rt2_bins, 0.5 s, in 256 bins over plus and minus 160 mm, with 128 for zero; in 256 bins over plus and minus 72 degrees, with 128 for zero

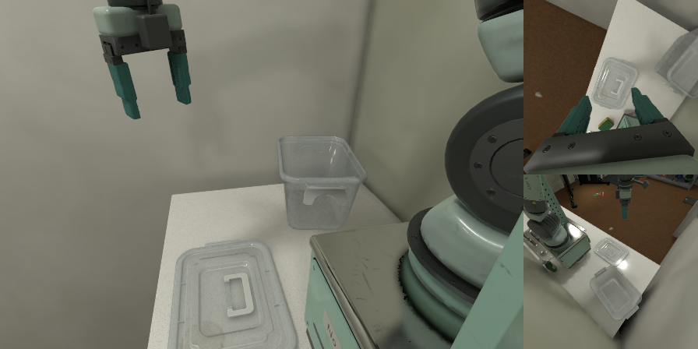R 284 309 369, 9 -4 -99, 54 -84 8, 72. Camera -160 239 469, 87 -17 -47, -19 -98 0

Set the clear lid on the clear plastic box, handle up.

0 122 109 69 115 115 63 122
